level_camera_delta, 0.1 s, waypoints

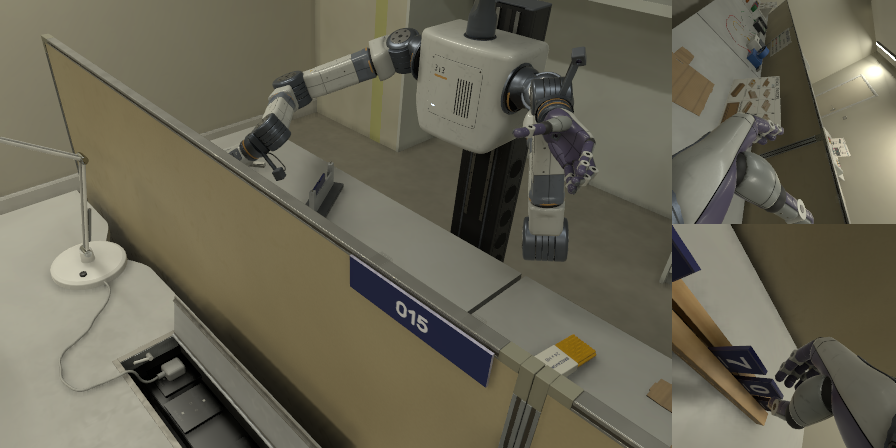R -287 792 1328, -29 83 48, -85 0 -52, 20, tips 15 29 124, 21 64 125, 4 64 125, -12 65 122, -28 67 109. L 345 429 829, -71 -2 -71, -68 -26 68, 96, tips 15 12 123, 21 -106 124, 4 -106 125, -13 -107 122, -28 -104 102. Base. Camera 1626, 1 57 82, 100 -1 0

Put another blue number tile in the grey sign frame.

R500513500500499500500t500500500r500501500l500501500 L500500500 B500500500
